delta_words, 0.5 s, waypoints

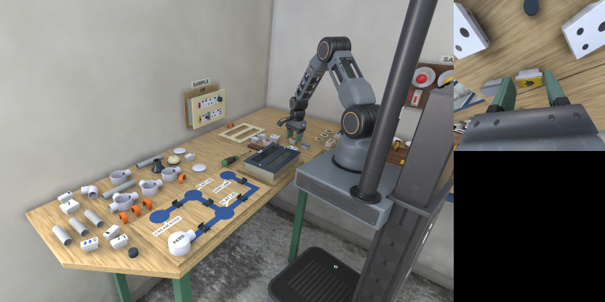R 360 588 1285, 0 100 1, -55 0 84, 53. Base. Camera 626, 0 46 89, 100 0 0

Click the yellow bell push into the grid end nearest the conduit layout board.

R down 6 tipaway 0 close 21 B500500500
